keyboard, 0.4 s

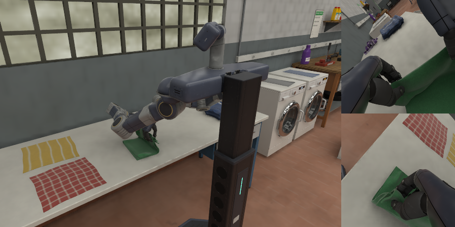R -107 711 1253, 21 97 15, -78 26 -57, 4, tips 17 41 123, 21 61 126, 4 60 125, -13 56 122, -27 57 109. L -207 709 1386, 21 97 15, -78 26 -56, 4, tips 16 -42 122, 21 -61 126, 4 -61 126, -12 -54 122, -27 -55 110. Base. Camera 1611, 0 40 92, 100 0 0

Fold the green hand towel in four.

R> a19 f12 s14 i2 l3 x4 L> a26 f11 s19 i2 l3 x4
